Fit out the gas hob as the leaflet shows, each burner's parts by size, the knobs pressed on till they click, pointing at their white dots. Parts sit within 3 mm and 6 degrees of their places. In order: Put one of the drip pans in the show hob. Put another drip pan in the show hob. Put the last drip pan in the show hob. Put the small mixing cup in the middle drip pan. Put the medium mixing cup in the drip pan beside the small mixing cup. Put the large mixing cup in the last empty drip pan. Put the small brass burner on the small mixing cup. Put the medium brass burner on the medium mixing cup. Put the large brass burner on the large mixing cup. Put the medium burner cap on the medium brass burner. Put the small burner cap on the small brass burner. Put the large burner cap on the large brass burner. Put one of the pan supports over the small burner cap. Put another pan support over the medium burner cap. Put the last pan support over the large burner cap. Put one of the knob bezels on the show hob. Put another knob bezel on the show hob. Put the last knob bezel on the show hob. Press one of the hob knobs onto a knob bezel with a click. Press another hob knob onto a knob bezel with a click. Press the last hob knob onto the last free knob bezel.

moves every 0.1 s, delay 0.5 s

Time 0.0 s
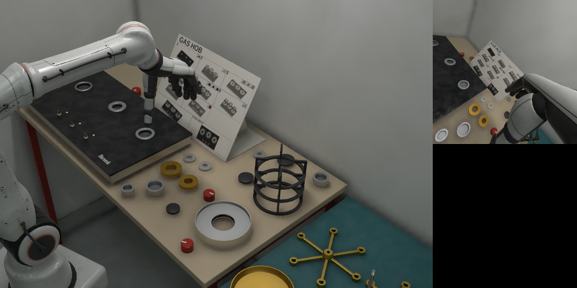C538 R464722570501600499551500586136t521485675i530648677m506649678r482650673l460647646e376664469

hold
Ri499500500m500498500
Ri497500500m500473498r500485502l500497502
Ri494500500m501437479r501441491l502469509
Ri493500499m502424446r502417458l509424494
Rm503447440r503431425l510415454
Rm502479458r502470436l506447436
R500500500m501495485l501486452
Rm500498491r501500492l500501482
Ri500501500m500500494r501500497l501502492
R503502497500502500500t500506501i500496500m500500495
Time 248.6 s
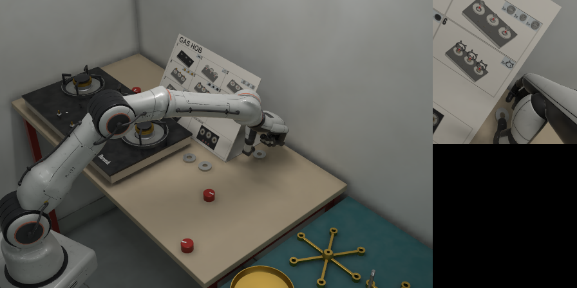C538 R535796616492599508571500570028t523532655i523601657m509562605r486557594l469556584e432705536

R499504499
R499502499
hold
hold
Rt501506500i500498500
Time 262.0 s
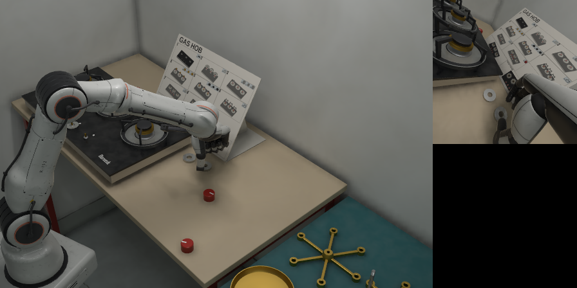C538 R489796600500600499517501598029t523532655i523601656m509562605r486557594l470555585e408684523

R499511499
R499508499
R499505500
hold
hold
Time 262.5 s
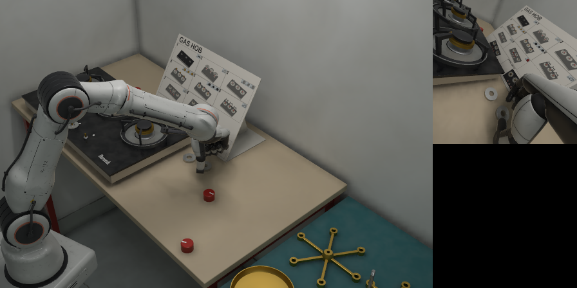C538 R489799600500600499517501598029t523532655i523601656m509562605r486557594l470555585e409685524

R500499499t500506500i500497500
Rt501511500i501492501
Rt501512500i501489501
Rt500500499i500500499
Rt500500498i500499498m500500498r499500498l500501498
Rt500502498i501498498m500500495r500500496l501500496
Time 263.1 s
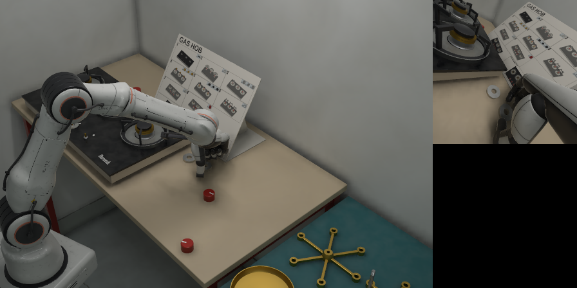C538 R489803600500600499517501598029t523532655i523601656m509562605r486557594l470555585e410685525

Rt500503499i500497499r500500496l501500496
Rt500502500m500500495r500500496l501501496
Rm500500496r500500496l500501496
Rt500502500m500500496r500500496
Rt500503499m500500496r500501496l500501497
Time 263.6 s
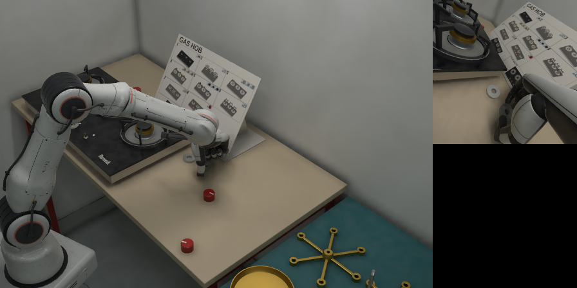C538 R489803600500600499517501598019t524539654i524596656m509562605r486557593l470555584e410686524

R499498499m500501496l500501497
R499491499r499502498
R498483500i500497499m500501498r499502498l500501498
R496474500
R492467501m500500499r500502498
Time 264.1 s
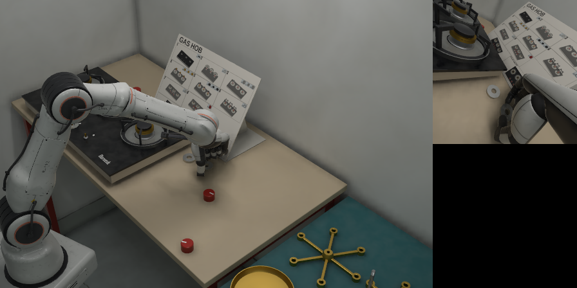C538 R489803600500600499517501598018t524539654i524596656m509562597r486557586l470557578e410686524

R485459503t500502500i500498500
R475456505r500501499
R465458507t500499501i500500501m500499513r500497512l501497511
R473475505t500503501i500497501
R489492501
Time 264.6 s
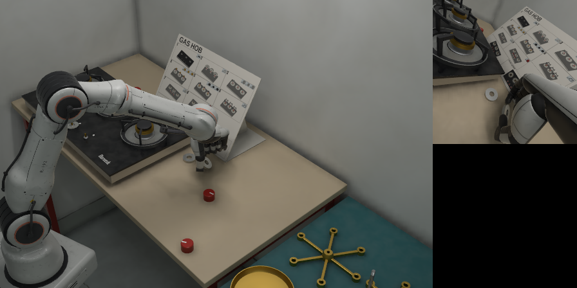C538 R488796600500600499517501598017t524541654i524594655m509563592r486559583l469558574e407684523

Rt501500500i500500501m500500503l500500502
R500499499500500500500t500502499i500498499m500500499r500500499l500500498
Rt500499500i500499500m500500501r500500501l501500500
R499499500t500502499i500497499m500500498r500500498l501500498
Rt500502499i500496499m500500495r500500496l501501496
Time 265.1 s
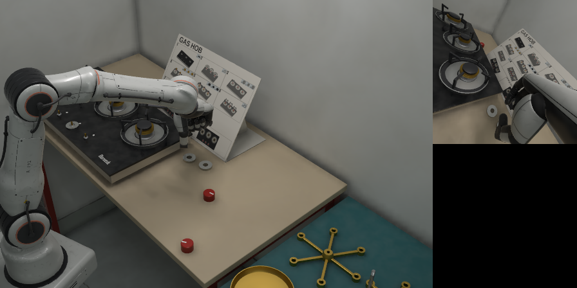C538 R476776603501600499518500598013t524542654i524592656m509562602r486557591l470555583e393678517

Rt501500500i500499500m500500501r500500501l500500501
Rt500501500i500498500m500500501r500500501l500500501
R503503499t500499500i500501500
R508509498t499494501i499506500m500501501
R514516497t499488502i499512500m500500502r500500501l500500501
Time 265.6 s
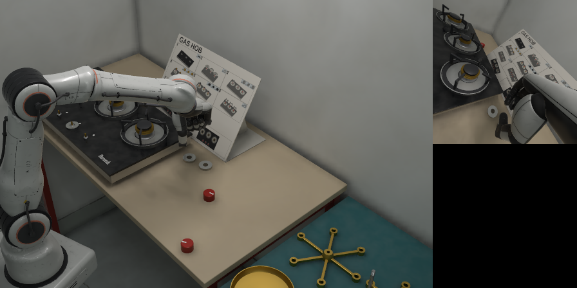C538 R475776603501600499518501598010t524545654i525590656m509562604r486557593l470555584e392678517

R519521497t499487503i499512501
R521525497t499492501i499507500
R520526496500500500500t499497499
R516522497
R511518498501500500500t500500499
